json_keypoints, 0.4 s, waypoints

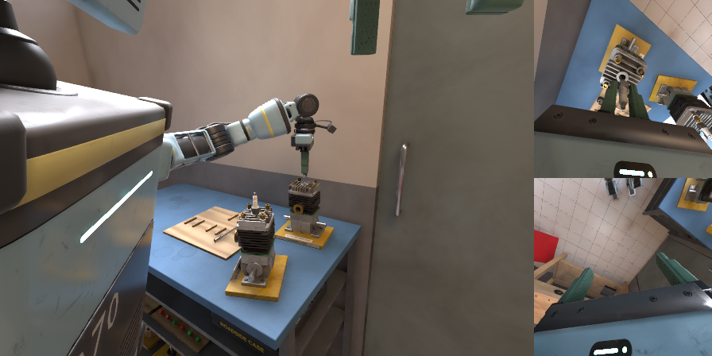R 358 -75 534, 0 0 -100, 0 100 0, 110. L 474 575 253, -1 0 -100, -40 -92 0, 20. Base. Camera 236 -255 489, 12 95 -30, 99 -14 -4
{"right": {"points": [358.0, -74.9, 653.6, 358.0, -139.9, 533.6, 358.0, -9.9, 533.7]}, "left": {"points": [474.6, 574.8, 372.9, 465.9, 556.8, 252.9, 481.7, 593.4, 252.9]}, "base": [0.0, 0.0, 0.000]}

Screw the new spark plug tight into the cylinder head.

{"right": {"points": [357.9, -74.8, 653.4, 357.8, -139.7, 533.4, 357.8, -9.7, 533.5]}, "left": {"points": [473.2, 575.0, 354.5, 469.1, 566.0, 234.5, 477.2, 584.8, 234.5]}, "base": [-0.1, 0.0, 0.000]}
